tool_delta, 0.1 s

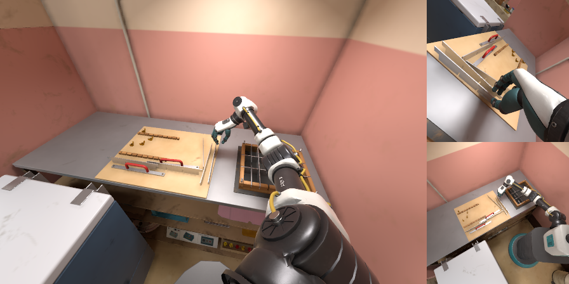R 47 516 626, -9 100 0, -100 -9 -2, 14, tips 15 33 124, 24 61 125, 6 61 126, -10 41 66, -21 39 59. Base. Head -45 38. Camera 629, 1 64 77, 100 -2 0

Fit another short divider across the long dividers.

R501499499500500500499t500500500m500500500r500500500l501500500 B528501537
